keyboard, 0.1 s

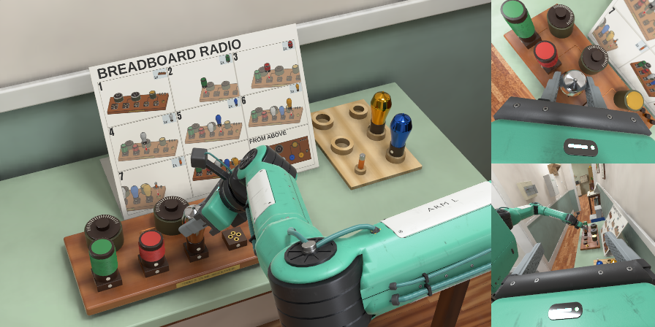R 592 621 1287, -85 7 -53, -52 9 85, 110. L -78 965 920, -58 77 27, 42 0 91, 43. Camera 1082, 1 67 74, 100 -1 0

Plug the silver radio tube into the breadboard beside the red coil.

L> z25
